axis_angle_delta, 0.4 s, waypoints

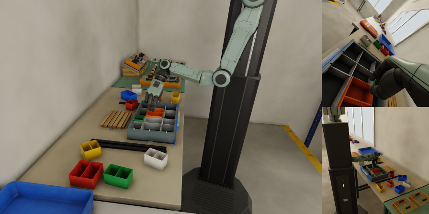R 182 -442 112, 6 -19 -98, 100 1 6, 12, tips 20 40 149, 31 72 150, 8 71 150, -13 48 79. Base. Camera 1214 -26 653, -85 -30 -43, -35 94 4

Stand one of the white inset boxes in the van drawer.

position: 11.1 1.2 0.0; rotation: 0.11 -0.03 -0.99 27.4; gripper: 1.2; thumb: 0.0 0.0 0.0; index: 0.0 0.0 0.0; middle: -0.1 0.0 0.0; ring: 0.0 0.0 0.0
base: 0.0 0.0 0.0
